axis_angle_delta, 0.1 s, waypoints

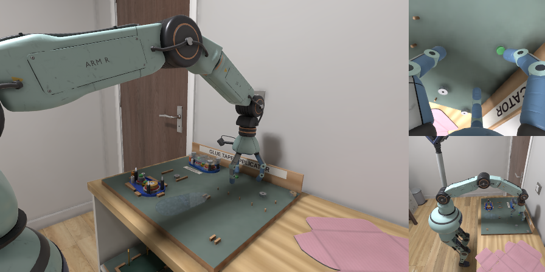R 649 -30 47, -1 0 -100, 100 -4 -1, 96, tips 0 -61 147, 47 27 147, -46 27 147. Base. Camera 15 -418 357, 72 66 -23, 68 -73 4

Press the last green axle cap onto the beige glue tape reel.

position: 0.7 1.3 0.0; rotation: 0.50 -0.60 0.62 0.8; gripper: 7.1; thumb: 0.0 1.1 0.0; index: -1.3 -0.8 -0.6; middle: 1.3 -0.8 -0.6
base: 0.0 -0.1 0.0
